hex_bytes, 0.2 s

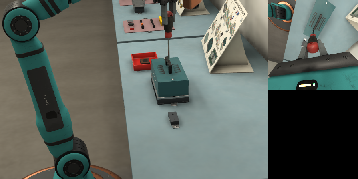R 102 468 1552, 0 100 0, 72 0 70, 31. Base. Camera 782, -2 43 90, 100 5 0

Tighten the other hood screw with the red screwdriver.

8738857FA8007F82F2CD7800800800
